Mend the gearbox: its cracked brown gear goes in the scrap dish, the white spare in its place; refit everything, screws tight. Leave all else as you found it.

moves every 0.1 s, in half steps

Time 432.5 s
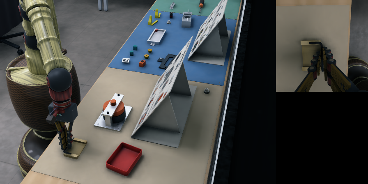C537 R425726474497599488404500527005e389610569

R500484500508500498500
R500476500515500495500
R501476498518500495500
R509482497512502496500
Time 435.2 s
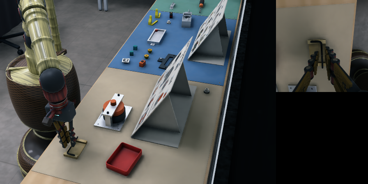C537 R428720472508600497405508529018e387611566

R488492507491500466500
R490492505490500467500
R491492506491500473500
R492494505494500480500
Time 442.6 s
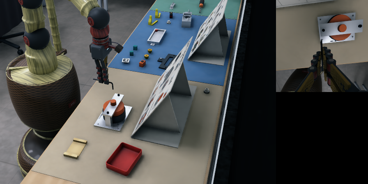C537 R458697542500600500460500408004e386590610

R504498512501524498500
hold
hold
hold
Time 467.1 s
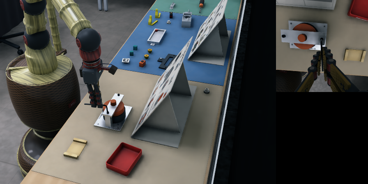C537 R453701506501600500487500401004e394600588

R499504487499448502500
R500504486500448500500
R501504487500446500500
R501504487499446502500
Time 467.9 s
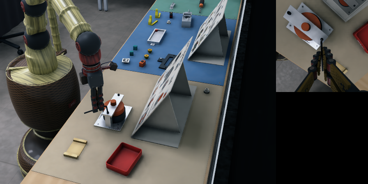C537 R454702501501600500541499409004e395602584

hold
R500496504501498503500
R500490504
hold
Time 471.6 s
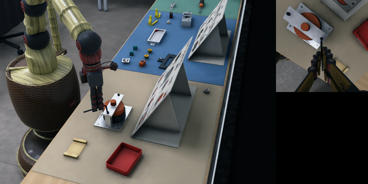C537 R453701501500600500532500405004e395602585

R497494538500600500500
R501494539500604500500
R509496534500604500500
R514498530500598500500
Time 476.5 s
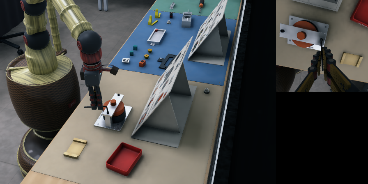C537 R453702504500600500501500400004e395601586

R500498486499448497500
R503496485498448499500
R504496486499452502500
R503496492499468502500
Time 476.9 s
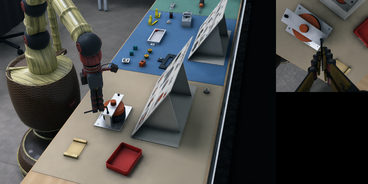C537 R454702501500600501537501407004e396603583

hold
hold
hold
R508496491498452499500
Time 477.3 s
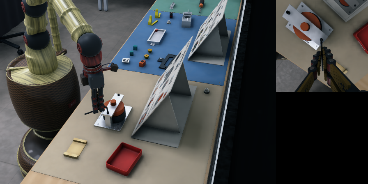C537 R454702500500600501542500409004e396603583

R519496479498404499500
R528496475500382500500
R532496480501380498500
R535496490499380497500
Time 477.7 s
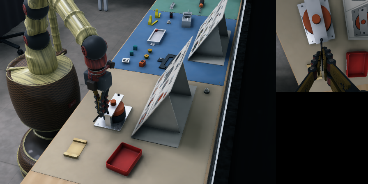C537 R459702495499600502592501462004e400608578

R537496498498378496500
R536496507497378498500
R535496513499380497500
R531496522501380498500
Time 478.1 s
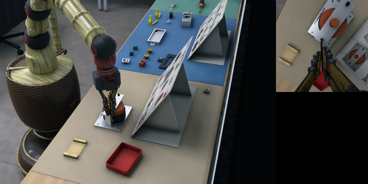C537 R467702496499600500589500545004e404610577

R526496529501378498500
R520496535499378497500
R513496539501380498500
R504498541500380500500
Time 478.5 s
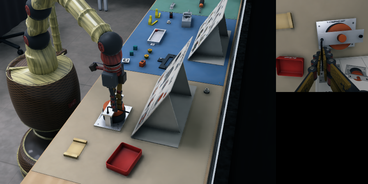C537 R472702501500600500534500594004e406609581

R496498540502378501500
R487498539502378501500
R479498536502380501500
R470498531500380500500
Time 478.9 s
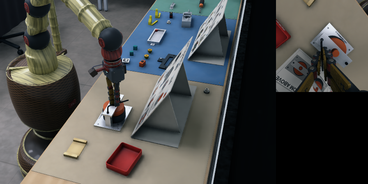C537 R471702509500600500451500587004e403605586

R465498525500378500500
R460498517500378500500
R459498509499380502500
R458498499499380502500
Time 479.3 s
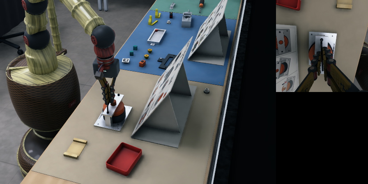C537 R464702514501600500400501508004e398601590

R461498494499388502500
R474498493500426500500
Re502490494
hold
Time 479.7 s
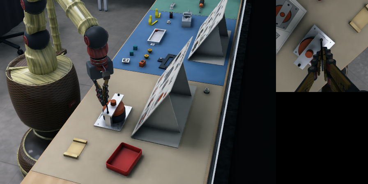C537 R459702513501600500410501456004e396600590

hold
R503496502497518501500
R508494505497532501500
R507486504500528500500
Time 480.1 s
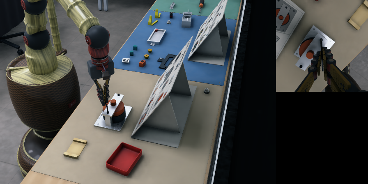C537 R460702513500600500406500465004e396600591

R502476501
R494466494499506497500
R486464484499508494500
R469474456499518487500
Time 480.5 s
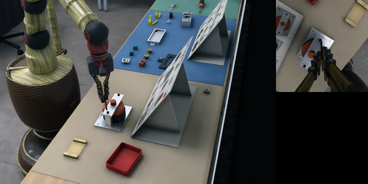C537 R459697512501600500404501473004e395599591

R451490425499528483500
R434506400499538476500
R429518389499542473500
R429538392499544473500
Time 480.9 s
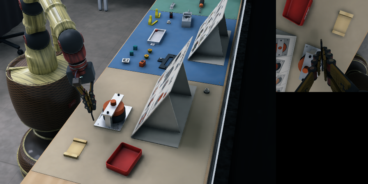C537 R447697493517599498401517496004e387600584

R437552399499544473500
R446556415499540476500
R455550430499534480500
R472544458499522487500
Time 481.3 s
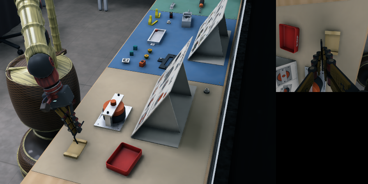C537 R435709474532594492408533523004e381605573

R488540482497510493500
R497532498
R498526503
R498518503
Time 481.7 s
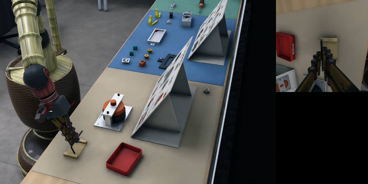C537 R434716472534593489411536527004e381608570

R497514505
R490512505
R483512508
R480516509
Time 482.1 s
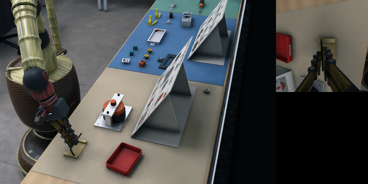C537 R432719472535593489411536526004e380608570

R482522510
R486526507
R488526507
R491520506
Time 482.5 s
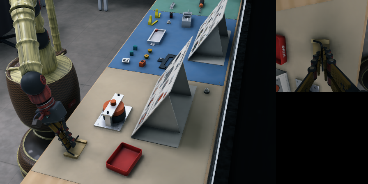C537 R429724473534593489411536527004e379609569

R492508505
hold
hold
R500502504499500502500
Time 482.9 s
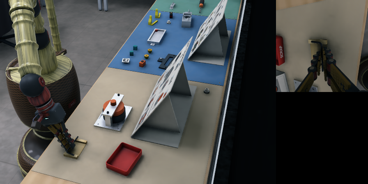C537 R428725473535593490411536527004e379610569

hold
hold
R500500504499500502512
Re506496487
hold
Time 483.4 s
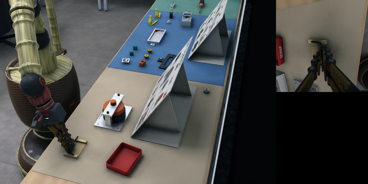C537 R428725473534593489411536527004e379609569

hold
R499500502
hold
R499500502
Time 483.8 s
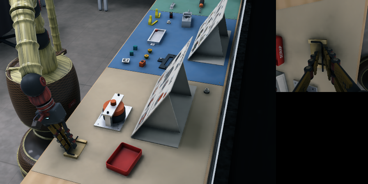C537 R428726473534594489411535527017e379609569

hold
R499498502
R493486503
R490472505500502500497
R490460508503512499500
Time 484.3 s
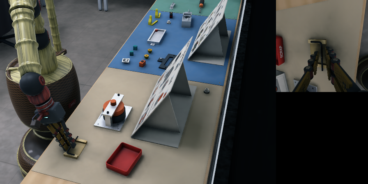C537 R427724473534594489411535528018e379608570

R495460511510526499500
R508468517521554497500
R520476520531580496500
R525478524537596498500
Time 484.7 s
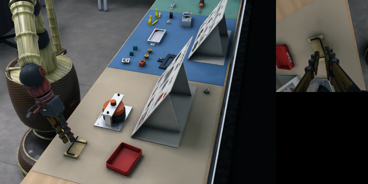C537 R428718476532594490427531561015e379605573

R525478524536600500500
R524480525536602500500
R526478526534602498500
R527478525533604500500
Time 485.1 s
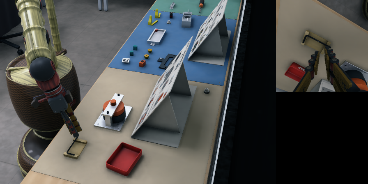C537 R434714481527596493488511599015e382603576

R525480524532604502500
R525480524529604502500
R525478524528606501500
R527476525527606503500
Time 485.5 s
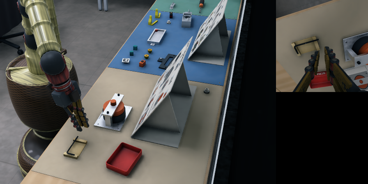C537 R439710485522598495558491581015e385602578

R524478525527606503500
R527480525524606504500
R525480524521606504500
R527478525519606503500
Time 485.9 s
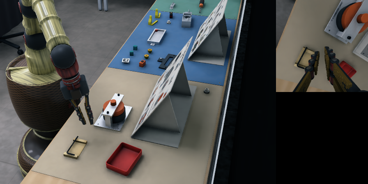C537 R445707490517599498597484517015e388602580

R524480525518606505500
R526482526518606505500
R527484525516608505500
R527486525515608507500
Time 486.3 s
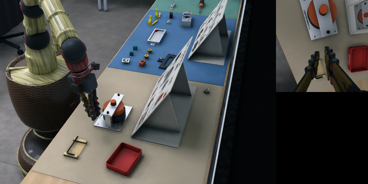C537 R450704494512599499582489443015e391601582

R527488525512608508500
R528492527510608507500
R528496527508608505500
R528496527507608507500
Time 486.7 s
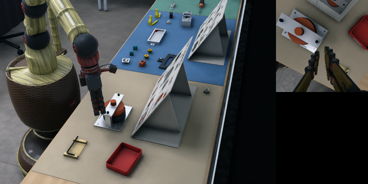C537 R456703499507600499520498402015e395602583

R529498526507606507500
R525498524503594507500
R520500520501580506500
R514498516502560504500
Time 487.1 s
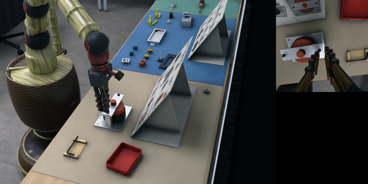C537 R462703503502600499454500411015e399603584

R510500511501542503500
R504500505499522502500
R501498506500508500500
hold
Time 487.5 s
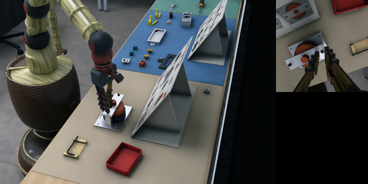C537 R463703505500600500437500422015e400603584

R499496502
R499500502
R499510502
R499522502
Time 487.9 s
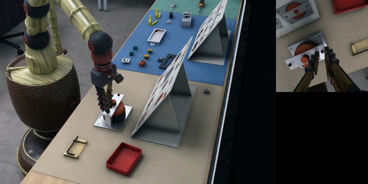C537 R463704505500600500438500422015e400604584

R499524502
R499520502500500500493
hold
hold
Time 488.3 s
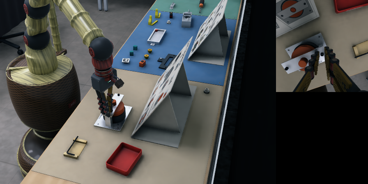C537 R463709504500600500438500422015e401605583

hold
hold
hold
R498496503500492500500
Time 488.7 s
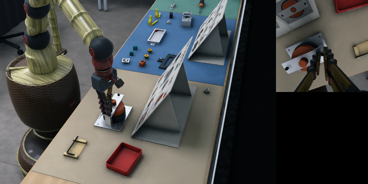C537 R463709505500600500438500422008e401605583

R498496503498450499500
R496496502498404499500
R496496502500380500500
R496496502500374500500
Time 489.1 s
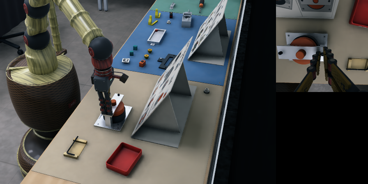C537 R463709505501600500477500403008e401605583

R496496502500374500500
R497496501500374500500
R497496501500374500500
R497496501500374500500
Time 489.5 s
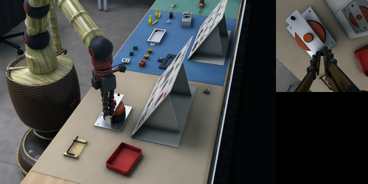C537 R463709505500600500570500429008e401605583

R497496501500374500500
R497496501500374500500
R497496501501374498500
R497498501501374498500
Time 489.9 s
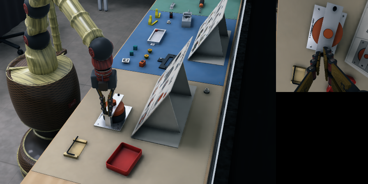C537 R463709504500600501599500510008e401605583

R499498502500372500500
R499498502498372499500
R499498502498374499500
R499498502500374500500
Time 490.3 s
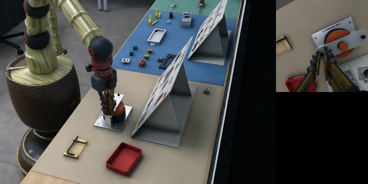C537 R463709504500600500554500584008e401605583

R499498502500374500500
R499498502500374500500
R499498502498374499500
R499496502498374499500
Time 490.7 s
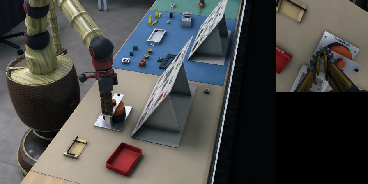C537 R463709504500600500479500598008e401605583

R498498503500374500500
R498498503500374500500
R498498503498374499500
R498498503498374499500
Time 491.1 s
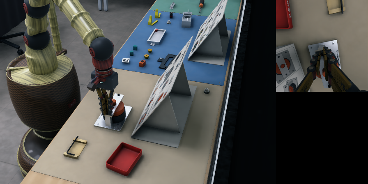C537 R463709504500600500406500534008e401605583

R498498503500374500500
R498496503500382500500
R498496503500422500500
hold
